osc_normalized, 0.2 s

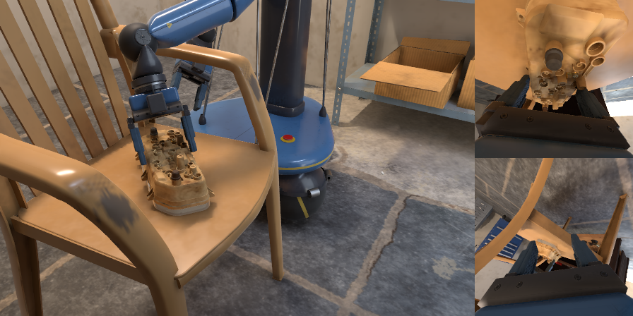R 383 -20 473, 73 29 -62, -66 53 -53, 66. L 644 165 496, 21 45 -87, -82 56 9, 91. Camera 1138 681 905, -70 -49 -52, -57 82 0

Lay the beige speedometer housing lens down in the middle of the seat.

[0.000, 0.000, 0.000, 0.000, 0.000, 0.000, -0.40, -0.004, 0.002, -0.005, 0.000, 0.000, 0.000, -1.00]
